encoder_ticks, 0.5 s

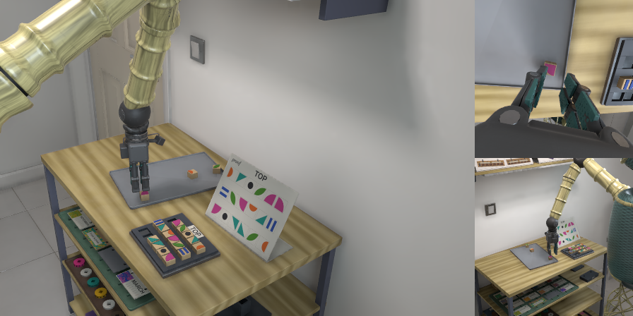R joints 126 25 15 118 -73 -29 -68, 625 -245 74, 0 -1 -100, -79 -62 1, 34. Torso joints 701. Base. Camera -411 -934 825, 83 30 -47, 36 -93 4
3486,2329,2223,3391,1219,1720,1272,34,701,0,0,2048

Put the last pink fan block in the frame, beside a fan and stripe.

3461,2329,2240,3373,1197,1717,1243,34,701,0,0,2048
